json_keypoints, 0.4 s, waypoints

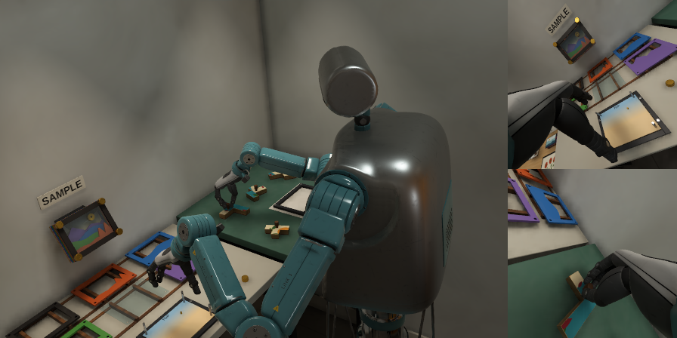R 607 -224 901, 0 0 -100, 98 18 0, 7, tips 15 36 124, 23 58 125, 6 58 125. L 441 324 1008, 0 0 -100, -100 0 0, 96, tips 15 12 123, 21 -106 124, 4 -106 125. Base. Camera -232 1079 1787, 43 -79 -44, -90 -43 -11
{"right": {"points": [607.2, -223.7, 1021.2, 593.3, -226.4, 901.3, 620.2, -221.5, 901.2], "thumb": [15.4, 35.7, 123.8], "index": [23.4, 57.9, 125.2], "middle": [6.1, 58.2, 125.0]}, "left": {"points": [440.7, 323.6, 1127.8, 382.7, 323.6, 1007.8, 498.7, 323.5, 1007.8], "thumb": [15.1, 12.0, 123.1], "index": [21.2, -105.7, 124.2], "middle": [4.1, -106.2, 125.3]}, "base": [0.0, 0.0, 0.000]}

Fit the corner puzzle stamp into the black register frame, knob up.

{"right": {"points": [607.1, -223.5, 1037.2, 596.9, -225.5, 917.3, 616.6, -222.0, 917.2], "thumb": [15.4, 40.6, 123.8], "index": [23.4, 56.2, 124.6], "middle": [6.5, 57.3, 125.1]}, "left": {"points": [440.7, 323.5, 1127.5, 382.7, 323.5, 1007.5, 498.7, 323.4, 1007.5]}, "base": [-0.2, -0.1, 0.000]}
